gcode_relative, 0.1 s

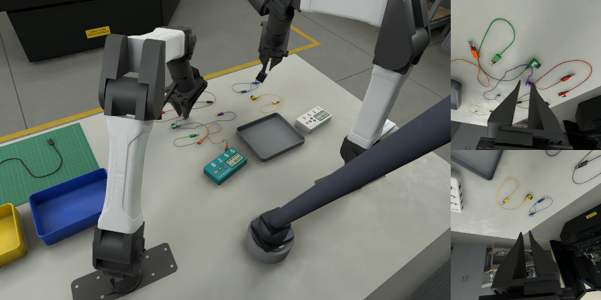R 414 -229 150, 45 -28 -85, 58 81 4, 13. L 439 31 35, 15 -25 -96, 89 45 2, 21. Camera -215 253 631, 59 -34 -73, -44 -89 6

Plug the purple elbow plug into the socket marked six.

T2 G91 G1 X1.0 Y0.5 Z0.4 A-2.5 B-1.4 C0.5 S20.7
